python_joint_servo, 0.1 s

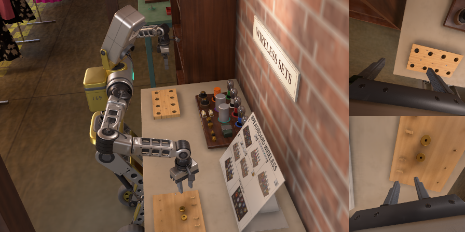R joints 68 101 -81 100 -88 76 -119, 299 -542 70, 0 0 -100, -88 -47 0, 38. L joints 107 93 -90 128 -80 103 -143, 290 370 192, 0 0 -100, 0 -100 0, 110. Torso joints 375. Base. Camera 241 -1636 1216, 3 82 -58, 99 -9 -7
right.servo_j([1.178, 1.755, -1.412, 1.742, -1.539, 1.335, -2.075])
right.gripper.move(0.038)
left.servo_j([1.868, 1.625, -1.578, 2.242, -1.399, 1.805, -2.502])
left.gripper.move(0.110)
torso.move(0.375)
base.move(0.000, 0.000, 0.000)

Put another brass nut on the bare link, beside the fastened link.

right.servo_j([1.186, 1.784, -1.445, 1.621, -1.502, 1.317, -2.257])
